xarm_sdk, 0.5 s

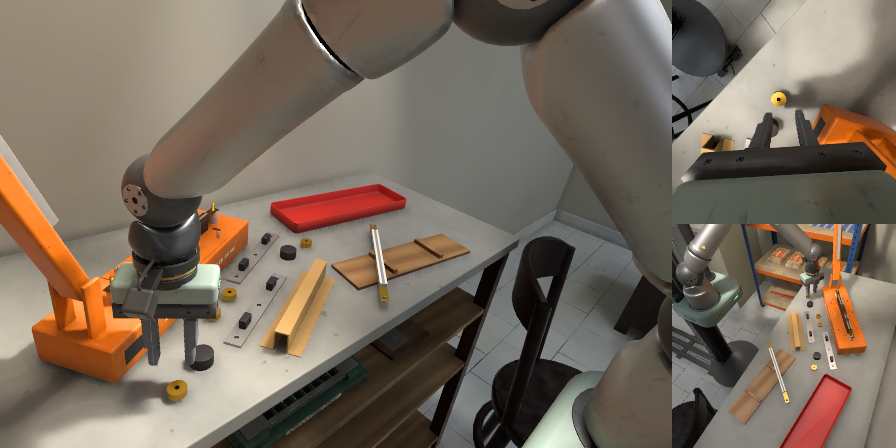R 501 312 56, 0 0 -100, 58 81 0, 32. Base. Camera 107 484 465, 59 -67 -45, -70 -71 13
arm.set_servo_cartesian([501.1, 311.8, 56.0, 179.9, -0.2, 144.3])
arm.set_gripper_position(245)
base.move(0.0, 0.0, 0.0)

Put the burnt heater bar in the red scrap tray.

arm.set_servo_cartesian([600.7, 283.6, 109.0, 180.1, -0.3, 131.2])
arm.set_gripper_position(205)
base.move(-0.1, 0.0, 0.0)
